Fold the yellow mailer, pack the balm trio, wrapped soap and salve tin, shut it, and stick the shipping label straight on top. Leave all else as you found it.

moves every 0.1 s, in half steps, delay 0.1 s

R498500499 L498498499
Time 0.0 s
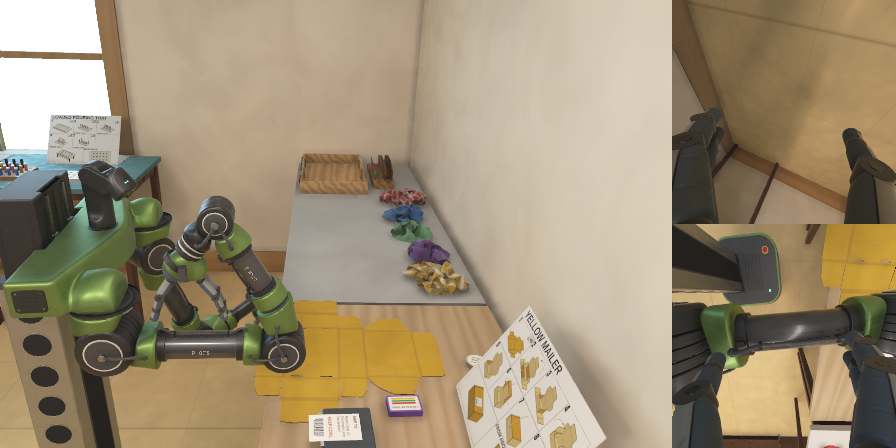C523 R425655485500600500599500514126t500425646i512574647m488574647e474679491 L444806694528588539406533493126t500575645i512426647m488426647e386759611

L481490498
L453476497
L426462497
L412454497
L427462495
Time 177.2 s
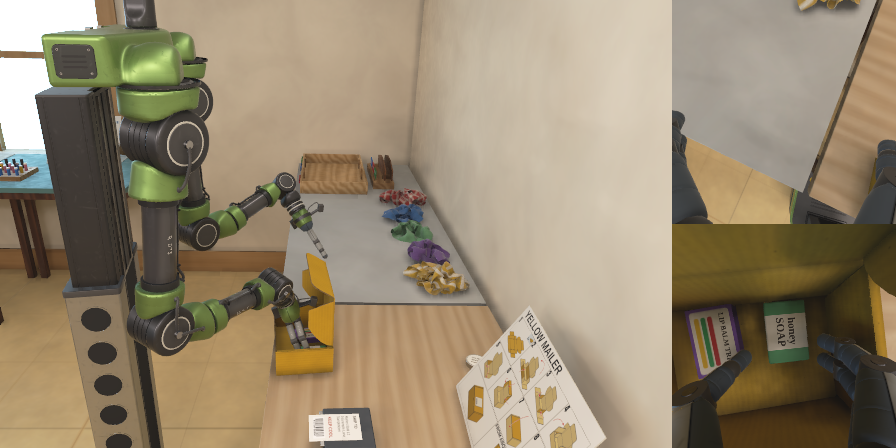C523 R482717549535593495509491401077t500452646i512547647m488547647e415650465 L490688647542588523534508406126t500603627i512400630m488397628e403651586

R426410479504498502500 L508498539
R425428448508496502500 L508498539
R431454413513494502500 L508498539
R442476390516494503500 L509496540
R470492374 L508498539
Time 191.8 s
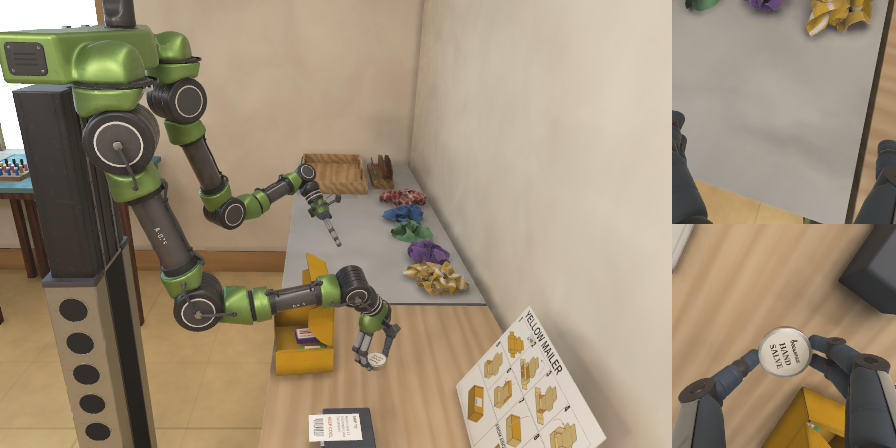C523 R528703509507599492423500437050t500467645i512534646m488533647e430648484 L504687668545588517520509402126t500603627i512400630m488397628e418646613

B450534450
B455530455
B461525462
B469520469
B477515477
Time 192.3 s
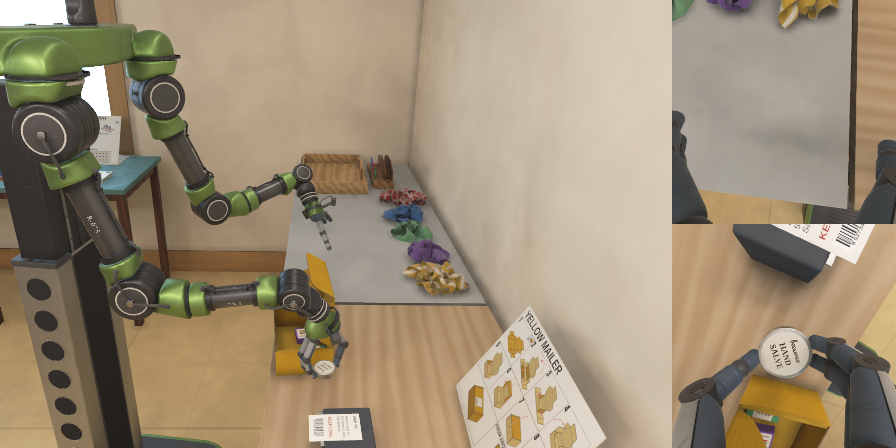C523 R497703501505599491413500451050t500467645i512534646m488533647e395647493 L500687662547588509503509400126t500603627i512400630m488397628e406645622

B485509485
B493504493
hold
hold
hold
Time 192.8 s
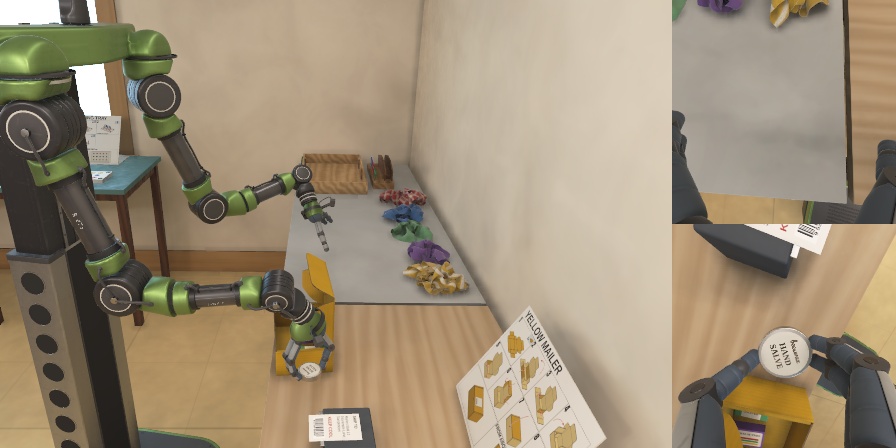C523 R490703499505599491411500454050t500467645i512534646m488533647e385647496 L500687660547588507499509400126t500603627i512400630m488397628e403646624

hold
hold
hold
hold
hold
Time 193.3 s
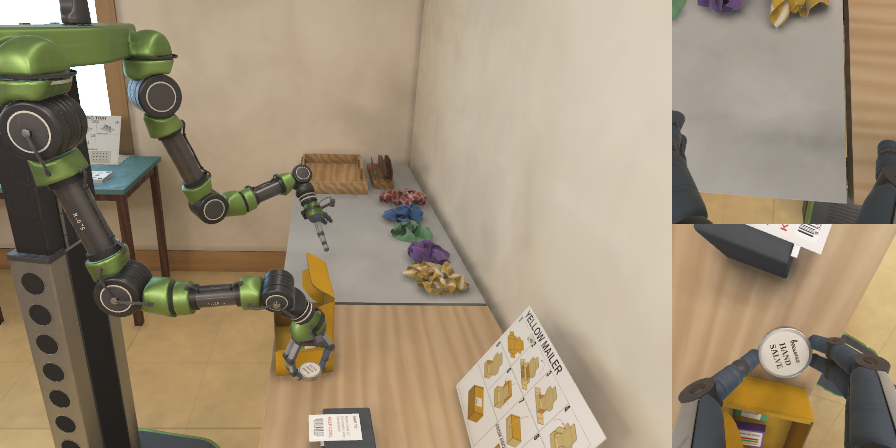C523 R490703500505599491411500454050t500467645i512534646m488533647e385648496 L500687660547588507499509400126t500603627i512400630m488397628e403646624

hold
R488496505500484500500
R476492513498468499500
R467492517498456499500
R467492517498452499500
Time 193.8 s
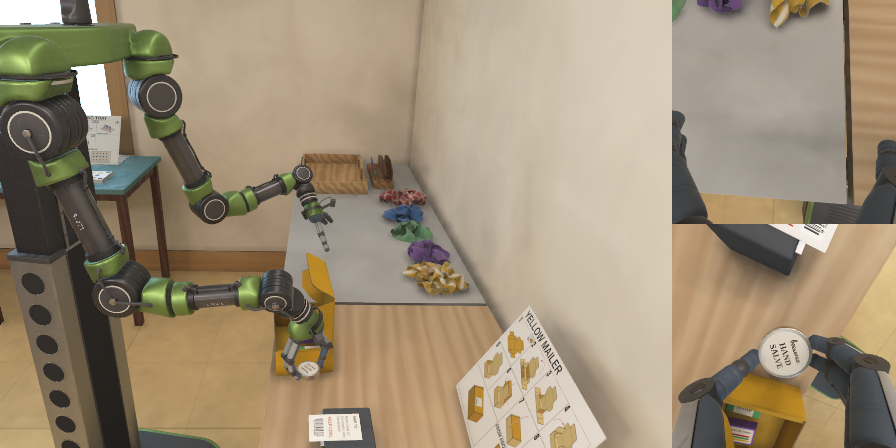C523 R488703501506599491417500445050t500467645i512534646m488533647e384648496 L500687660547588507499509400126t500603627i512400630m488397628e403646624

R467494513500452500500
R469496509500450500500
R469498505500450500500
R469500505501450498500
R469500505503452499500
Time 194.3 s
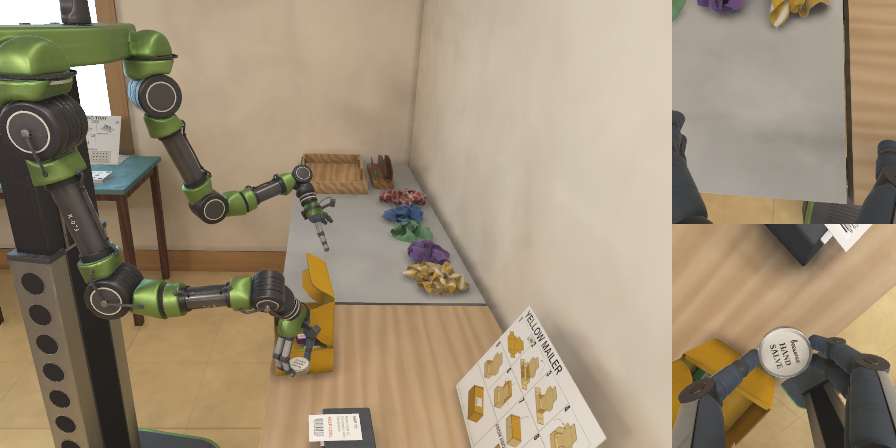C523 R482702503509599492441499419050t500467645i512534646m488533647e380649496 L500687660547588507499509400126t500603627i512400630m488397628e403646624

R468500507503452499500
R468498507501452498500
R470498507501452498500
R469498509500452500500
R469498509500452500500
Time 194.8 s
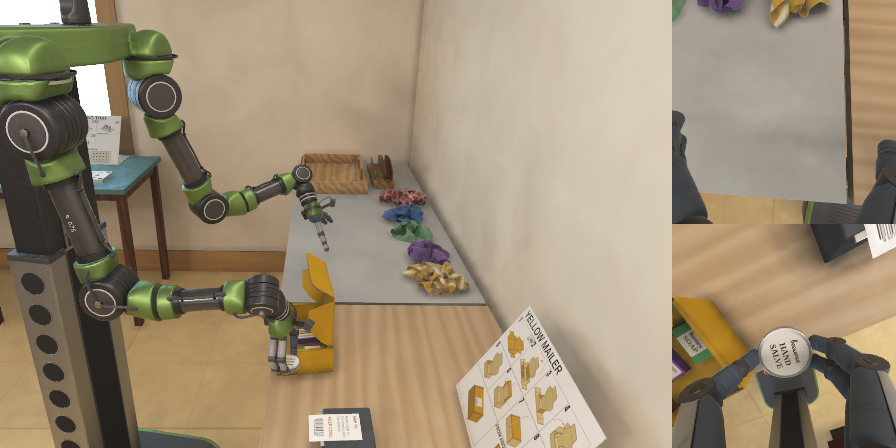C523 R476702505513599497473500404050t500467645i512534646m488533647e378649495 L500687660547588507499509400126t500603627i512400630m488397628e403646624

R469498509500452500500
R470498512501452498500t500514498m500486497
R469500527501458498500
R470500548500466500500
R473500583500478500500
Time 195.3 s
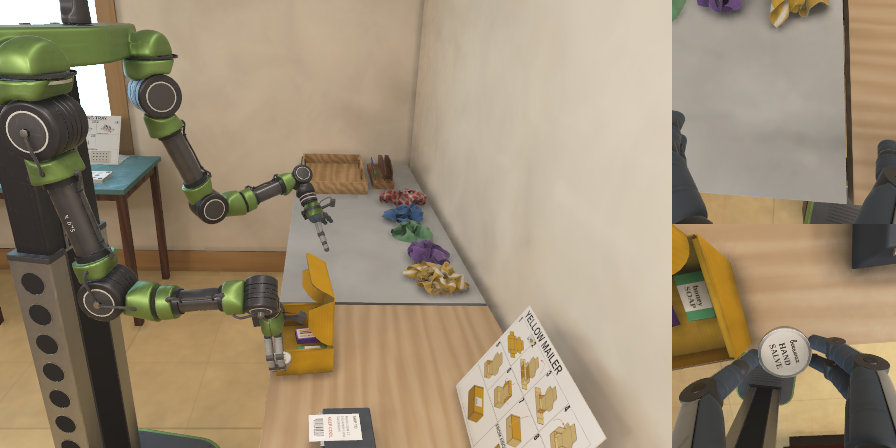C523 R470702509514599501506500400050t500466645i512534646m488533646e377650495 L500687660547588507499509400126t500603627i512400630m488397628e403646624

R477498611
R479498630
R483498636
R499500635
R517504629
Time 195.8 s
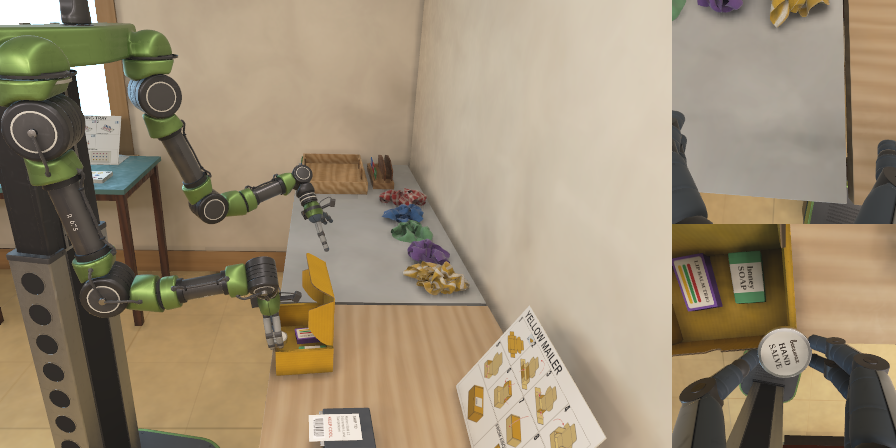C523 R466702533514599501513500401050t500466646i512534646m488533646e375650499 L500687660547588507499509400126t500603627i512400630m488397628e403646624

R533520614
R537542598
R526576566
R509604536
R497608512
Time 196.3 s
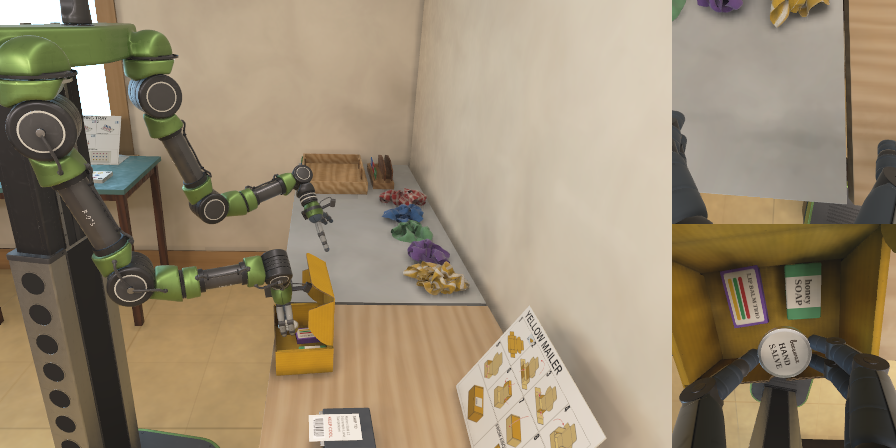C523 R472711555513599502514500401050t500466646i512534646m488533646e385647506 L500687660547588507499509400126t500603627i512400630m488397628e403646624

R491594500
R493560496
hold
hold
hold
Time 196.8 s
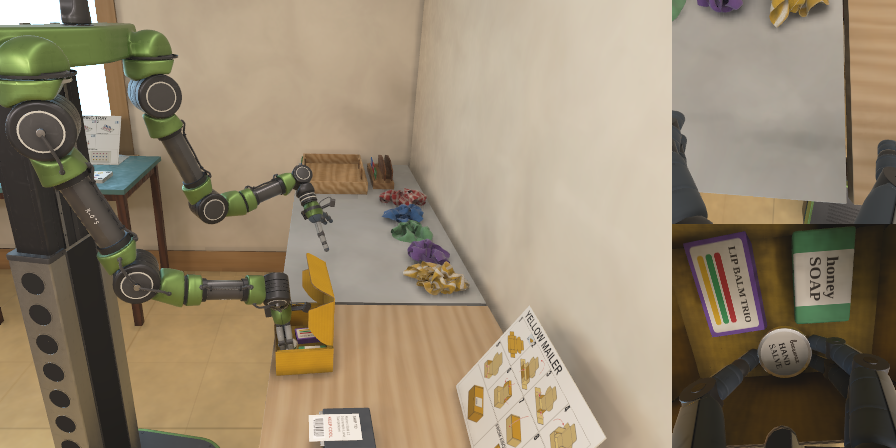C523 R471726556514599502513500401050t500466646i512534646m488533646e388646507 L500687660547588507499509400126t500603627i512400630m488397628e403646624

hold
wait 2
Rt500508499i500494499m500493499 L510500456493504505500t500491507i500510506m500510506
Rt500499500i500499500m500499500 L523502416487508509500t500487509i500513508m500514508
Rt500499500i500502500m500502500 L535504383482514514500t500488508i500513508m500513508
Rt500498500i500503500m500503500 L535506373480516513500t500491506i500504503m500505503
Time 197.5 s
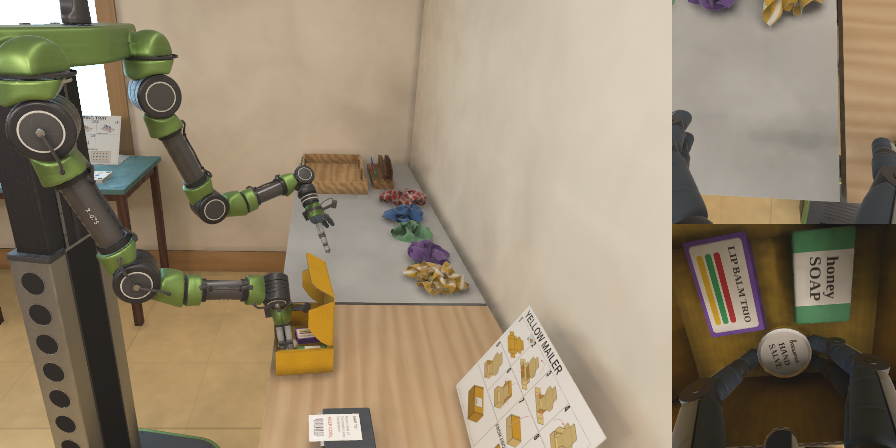C523 R471726555514599502513500401051t500465646i512534647m488533646e388646507 L501688654545589504497505400126t500596632i512407634m488405633e404645623

Rt500497500i500504500m500504500 L534508370480518513500t500496503i500503502m500504503
R498490499t500492500i500508500m500508500 L532508371479520512500t500497502i500502501m500501501
R499452502 L532508371480520513500t500489505i500510505m500508505
R501408503i500505500m500506500 L534508372481520511500t500498502i500501501m500501501
R504374495 L534508370481518511500t500492504i500505503m500506503
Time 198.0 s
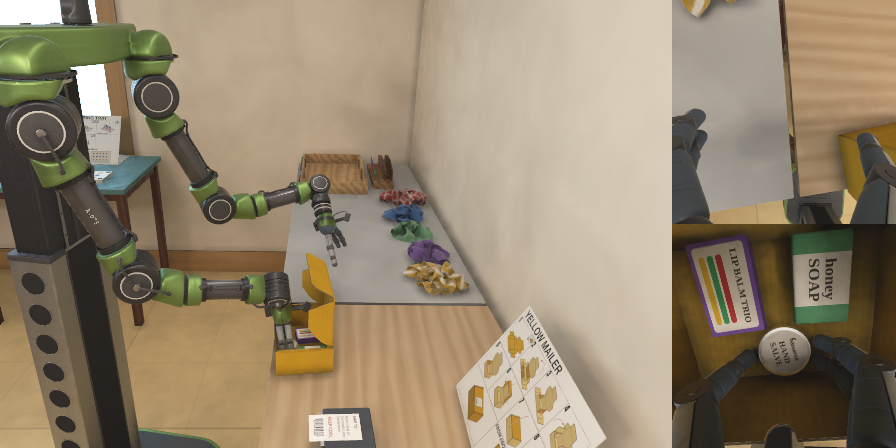C523 R471724555514599502513500401065t500458646i512541647m488540647e387646507 L509690627536592486485491402126t500586639i512415639m488413638e412643620

R502368483501498498500 L534506370480516513500t500505498i500497499m500499500
R485388457506494487500 L534504370480514515500
R468416433513488477500 L532502371480514515500
R453456415518486467500 L526502368480512515500
R452486406521488461500 L518502367480514513500i500499499
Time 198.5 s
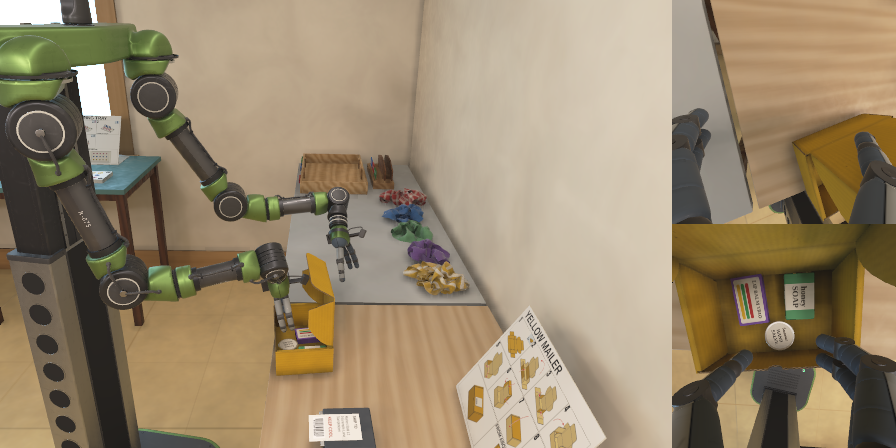C523 R470700551520598506516503401069t500456646i512543647m488543647e380649503 L517692600524592469475475406126t500586639i512415640m488414640e423638615

R461502401521492457500 L509502367480516510500
R475512401521494457500 L502504368480518508500
R482538413521500457500 L495508369481520506500
R481564433518506458500 L489508377482520505500
R482560460512508470500 L489506412488514503500
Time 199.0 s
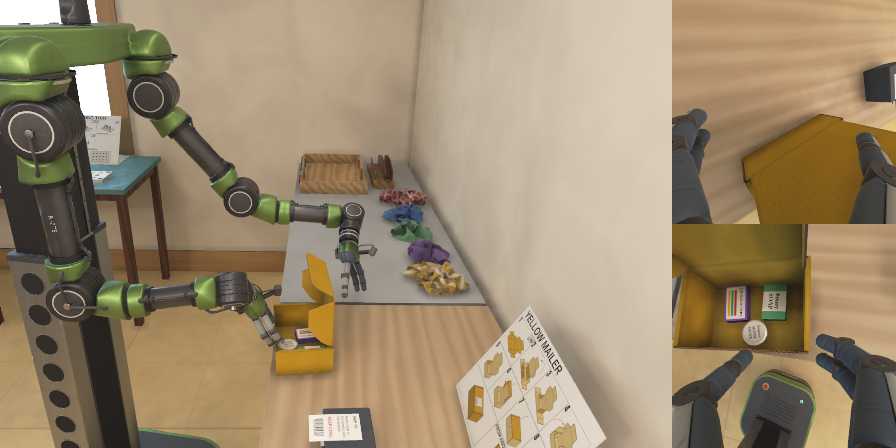C523 R464700531546586523525512404069t500456646i512543647m488543647e357651496 L519693572512588455467460414126t500587639i512414639m488414640e434632608

R487534480 L490502453492508503500
hold
hold
hold
hold
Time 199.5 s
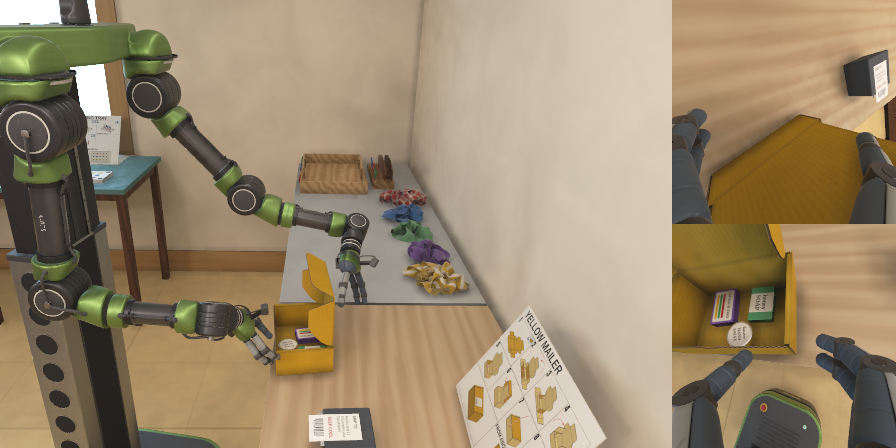C523 R462707526558578525523514404069t500456646i512543647m488543647e349651497 L517694560507586449462455419126t500587639i512414639m488414640e437629604

R498500499
hold
L497496501
L496496503
hold
hold
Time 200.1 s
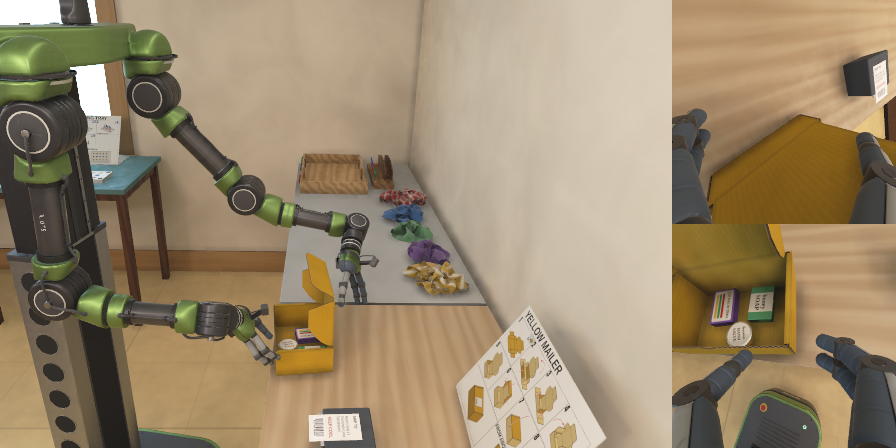C523 R462707526557578525523514404069t500456646i512543647m488543647e349651497 L517694560507586449462455419126t500587639i512414639m488414640e437629604

hold
hold
R498524499 L490498497
R501548498 L485498495
R504550497 L478498494
R507534499 L477498493
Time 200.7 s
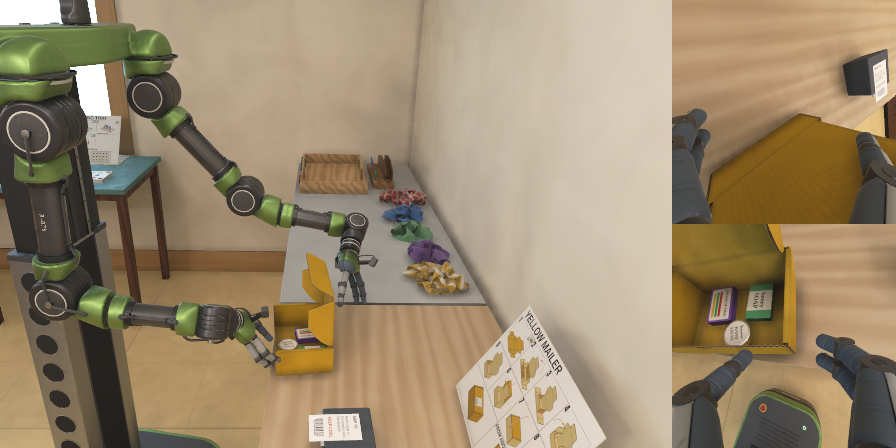C523 R463711526557578525523514404069t500456646i512543647m488543647e350651496 L516694560507586449462455419126t500587639i512414639m488414640e436630604

L472502493
R502506501 L465504494
L459508493
R500500500 L454512493
L454516493t500500499
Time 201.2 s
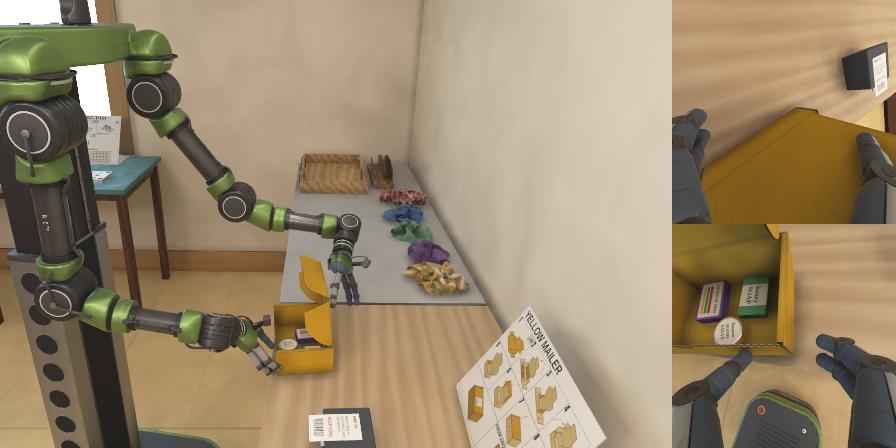C523 R464715526557578525523514404070t500456646i512543647m488543647e352651496 L511694559507586449463455419126t500587639i512414639m488414640e429635604

L454520493501502498500
L454526493
L452534494
L452542494t500499501
R492496498 L456544494
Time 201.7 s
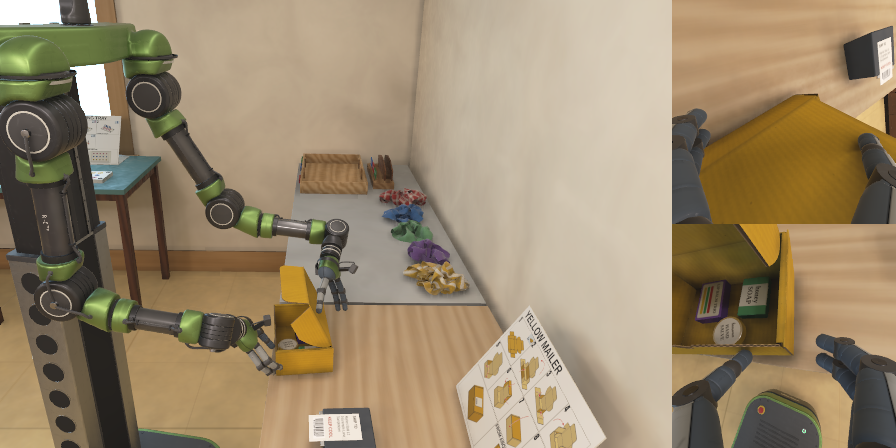C523 R464715526557578525524514404070t500456646i512543647m488543647e353651496 L502699558507586449462455419126t500588637i512414639m488414640e420641604

R458480495t500499499 L469534496t500498502
R423458489 Lt500497502
R417424488t500500499 Lt500496503
R434396494t500501500 Lt500495503
R455386509497504496500
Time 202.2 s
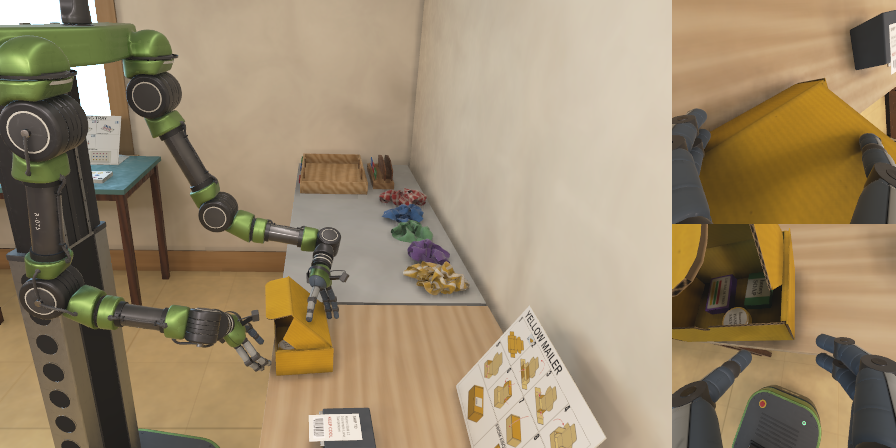C523 R455709525557578525523514404070t500455645i512543647m488543647e342650497 L496705557507585448462454420126t500589637i512414639m488414640e415643604

R469392527491510496500t500500501 Lt500495502
R482408556482518491500 Lt500496502
R487422581477526489500 Lt500496502
R492432598472530484500 L499500502
R498436601474530481500
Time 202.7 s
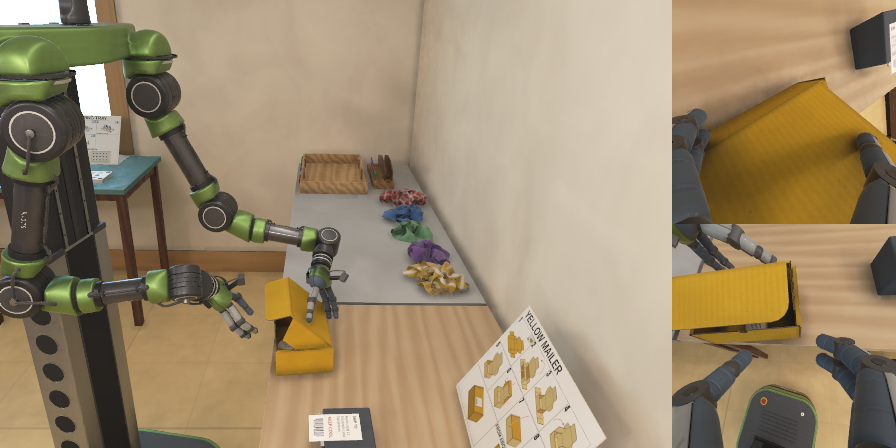C523 R449689532562578512515504401070t500456646i512543647m488543647e332647491 L496705557507586449462455419126t500587638i512414639m488414640e416643604

R523454589481524484500
R547476567488518488500
R545494540
hold
R506500505
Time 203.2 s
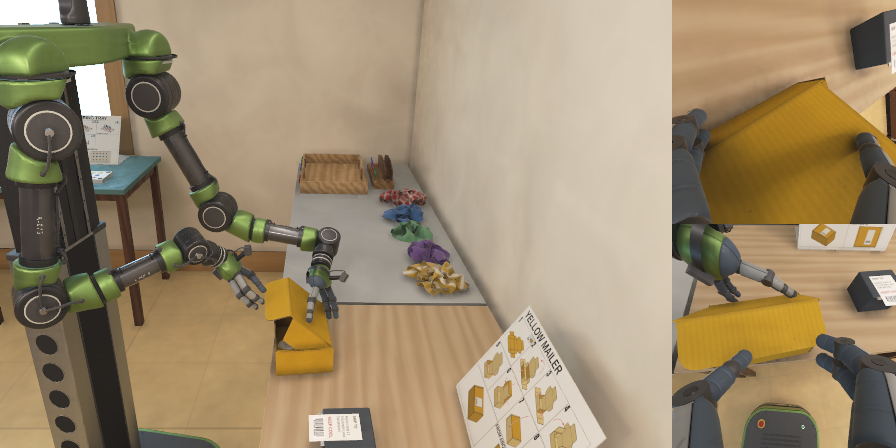C523 R454681548569572491498489401070t500456646i512543647m488543647e345650487 L496705557507586449462455419126t500587638i512414639m488414640e416643604

hold
Lt500498502
hold
R498500499498500499500 Lt500499501
R500502500 Lt500501499i500498499m500498498
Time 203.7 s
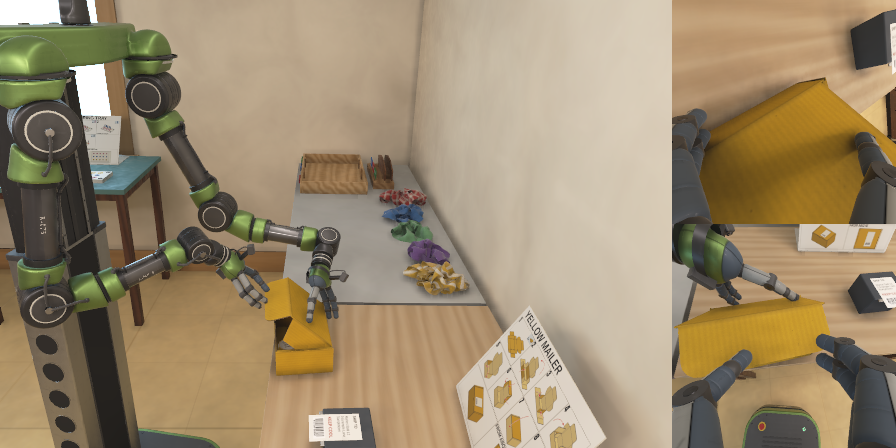C523 R455681548569571491498489401070t500456646i512543647m488543647e346650487 L496705557507586449462455419126t500586639i512414639m488414640e415643604

R502514501 Lt500501499
R504528502 Lt500502499
R508538502501500498500 Lt500501499
R511542501 Lt500501499
R515542501502500496500
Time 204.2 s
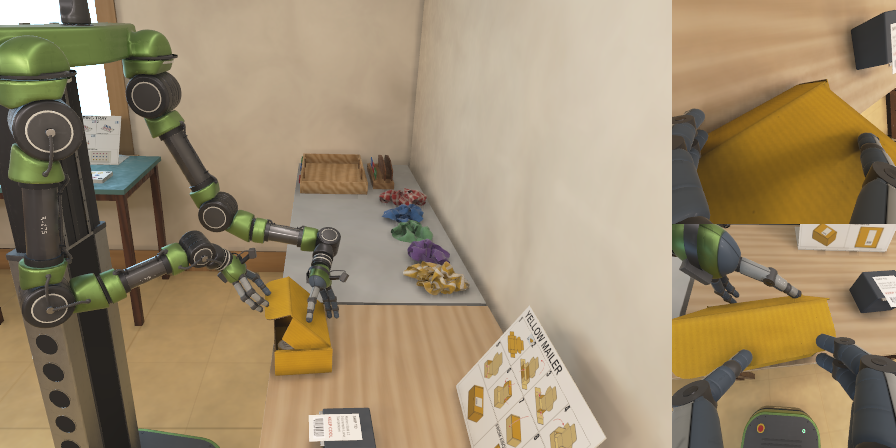C523 R456685549570571490497488401070t500456646i512543647m488543647e346650488 L496705557507586449462455419126t500588638i512413638m488412638e415643604

R519540502501502494500 Lt500501499
R523538502
R527536504501500494500
R531532504501500494500
R532528502501500494500 L498500499
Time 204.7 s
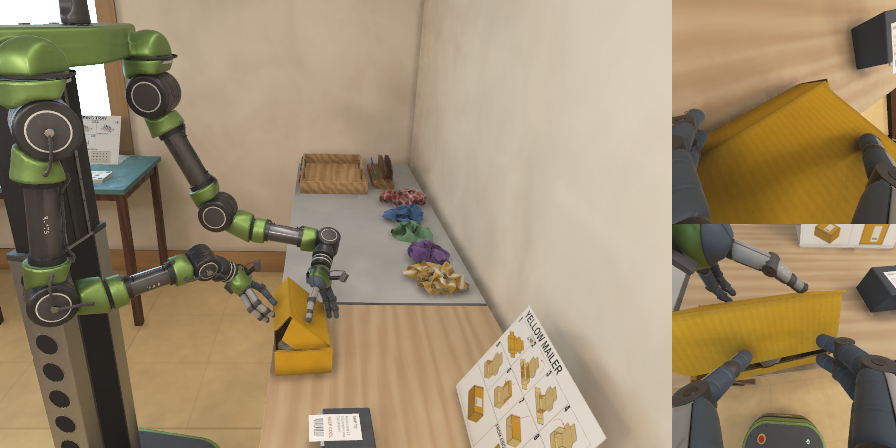C523 R461693549572569490497490401070t500456646i512543647m488543647e348651489 L496705557507586449462455419126t500589637i512412638m488412638e415643604

R521526502 L500510500
R509528500499500497500 L502520501
R498528499 L502528501
R496528500 L502532501t500499501
R494528499t500500499 L503532499
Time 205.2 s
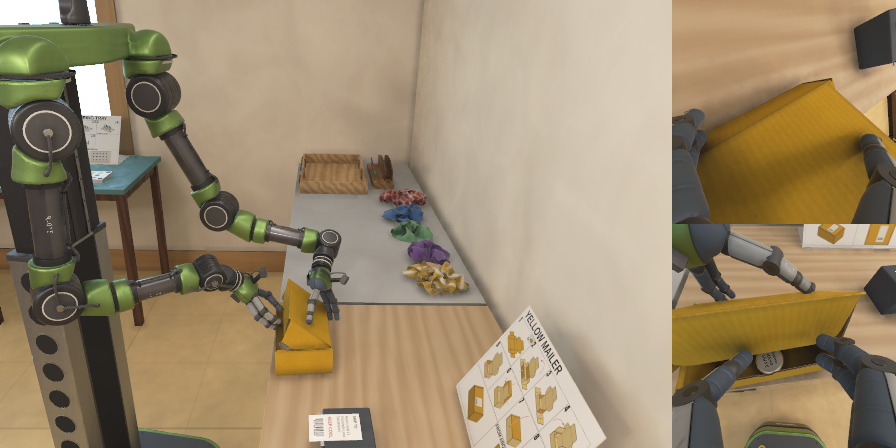C523 R465699550574567491497490401070t500456646i512543647m488543647e350651491 L497708557507586449461455419126t500590636i512412638m488412637e417642604

R492528498 L504534500
R492526498 L506534501t500496502m500501501
R492526498 L508534502t500495503
R504516500t500500501 L514524503
R511504501 L521516503t500493505m500501501
